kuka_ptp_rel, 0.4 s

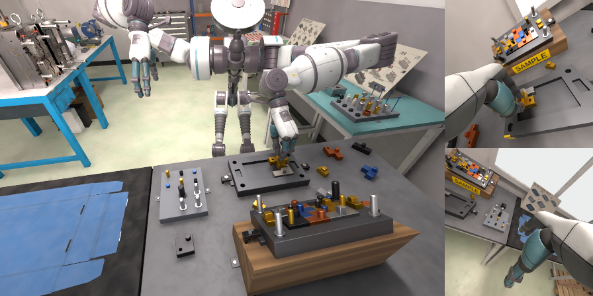R joints 47 117 17 130 102 -66 47, 551 -338 284, 0 0 -100, 100 0 0, 119, tips 21 -14 152, 30 130 154, 6 130 155. L joints 148 44 -107 122 61 -88 102, 725 139 87, 8 4 -100, -92 -39 -8, 0, tips 21 -44 153, 26 -72 155, 8 -51 83. Torso joints 279. Base. Camera 1270 -65 573, -77 -1 -64, 0 100 -1

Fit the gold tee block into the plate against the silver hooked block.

R: PTP_REL {A1 0.04, A2 -0.03, A3 -0.01, A4 -0.04, A5 0.02, A6 -0.03, A7 -0.05}
L: PTP_REL {A1 -0.55, A2 -0.12, A3 -0.88, A4 0.19, A5 -1.00, A6 0.55, A7 0.79}
L: GRIP(0.4)
